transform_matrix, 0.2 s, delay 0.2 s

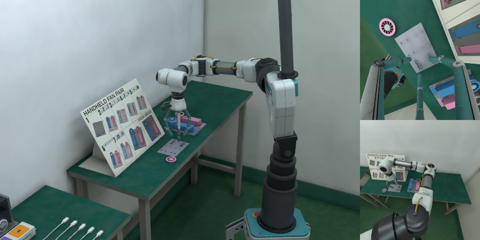R 494 -117 57, 0 0 -100, 3 -100 0, 56, tips 0 -35 199, 30 17 200, -30 17 200. Base. Camera 550 1823 1097, -3 -90 -44, -100 3 0
matrix: 1.000 0.028 -0.002 0.494 0.028 -1.000 -0.003 -0.117 -0.002 0.003 -1.000 0.057; gripper: 0.056; thumb: 0.000 -0.035 0.199; index: 0.030 0.017 0.200; middle: -0.030 0.017 0.200
base: 0.000 0.000 0.000

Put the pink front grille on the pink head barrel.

matrix: 1.000 -0.030 -0.001 0.518 -0.030 -1.000 0.000 -0.010 -0.001 0.000 -1.000 0.042; gripper: 0.057; middle: -0.031 0.017 0.200
